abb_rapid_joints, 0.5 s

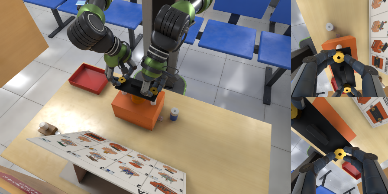R joints -17 16 80 37 -111 73, 499 -31 189, 1 -1 -100, 68 -73 1, 18, tips 0 -18 142, 12 18 145, -12 15 145. L joints -14 1 99 8 -61 168, 520 96 190, -1 0 -100, 90 -43 -1, 19, tips 0 19 145, 12 -17 146, -12 -19 146. Torso joints 806. Base. Camera 888 181 693, -54 -17 -82, -27 96 -2
T_ROB_R: MoveAbsJ [-16.8,15.8,80.0,37.5,-110.6,72.9], vmax, fine, tool0;
T_ROB_R: g_MoveTo 18.1;
T_ROB_R: Set_thumb [0.0,-18.5,142.5];
T_ROB_R: Set_index [11.5,18.0,145.1];
T_ROB_R: Set_middle [-11.5,15.4,144.7];
T_ROB_L: MoveAbsJ [-14.3,0.8,99.1,7.9,-60.9,167.5], vmax, fine, tool0;
T_ROB_L: g_MoveTo 19.3;
T_ROB_L: Set_thumb [0.0,18.7,144.7];
T_ROB_L: Set_index [11.5,-16.7,146.1];
T_ROB_L: Set_middle [-11.5,-18.8,146.3];
Set_torso [805.7];
Set_base [0.0,0.0,0.0];

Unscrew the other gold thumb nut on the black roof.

T_ROB_R: MoveAbsJ [-16.8,7.6,91.1,36.1,-83.5,112.5], vmax, fine, tool0;
T_ROB_R: g_MoveTo 23.0;
T_ROB_R: Set_thumb [0.0,-21.0,142.8];
T_ROB_R: Set_index [11.5,20.3,145.4];
T_ROB_R: Set_middle [-11.5,18.0,145.0];
T_ROB_L: MoveAbsJ [-8.1,6.3,92.8,35.6,-82.0,115.4], vmax, fine, tool0;
T_ROB_L: g_MoveTo 28.8;
T_ROB_L: Set_thumb [0.0,23.9,144.9];
T_ROB_L: Set_index [11.5,-21.0,146.3];
T_ROB_L: Set_middle [-11.5,-24.4,146.5];
